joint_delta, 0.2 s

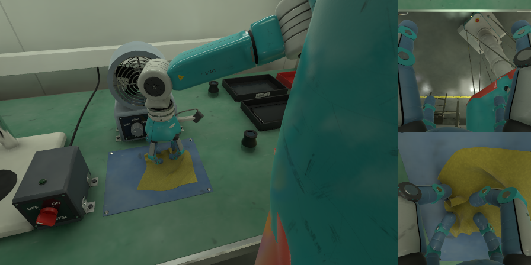R joints 23 50 -46 84 -125 71 119, 400 -390 11, 1 0 -100, 0 100 0, 41, tips 0 -29 120, 17 0 116, 0 25 119, -25 0 119. L joints 113 24 -64 85 -66 101 -1, 353 -33 531, 0 0 -100, 0 -100 0, 126, tips 0 73 123, 73 0 123, 0 -73 123, -73 0 123. Torso joints 602. Camera 119 -75 409, 39 -68 -62, -87 -50 0

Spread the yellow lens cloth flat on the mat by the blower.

R498496499493503493495520t500486503i521500506m500516503r484500503 L500499500497500501498500
